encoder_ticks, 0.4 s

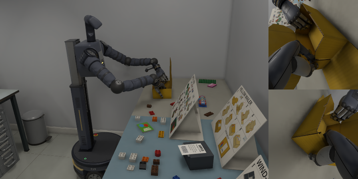R joints 53 34 -63 83 76 -50 -61, 610 -100 25, 40 -2 -92, 2 100 -1, 4, tips 14 39 123, 23 58 125, 4 59 125, -13 59 121, -28 58 109. L joints 48 33 -49 83 75 -54 -75, 641 125 60, 54 -2 -84, 4 100 0, 0, tips 16 -39 123, 21 -50 125, 7 -51 124, -12 -52 120, -27 -49 110. Torso joints 683. Base. Camera 550 -1775 726, -9 93 -36, 100 8 -5
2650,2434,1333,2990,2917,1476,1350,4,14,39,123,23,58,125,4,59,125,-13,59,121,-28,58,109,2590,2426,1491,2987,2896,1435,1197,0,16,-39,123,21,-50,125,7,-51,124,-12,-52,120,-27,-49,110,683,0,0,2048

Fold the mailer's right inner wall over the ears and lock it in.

2585,2469,1333,3073,2746,1621,1393,0,16,58,115,21,47,121,4,53,122,-13,56,120,-28,58,109,2589,2420,1488,2971,2899,1435,1188,0,21,-76,101,18,-25,111,5,-41,119,-12,-49,119,-27,-49,110,682,0,0,2048
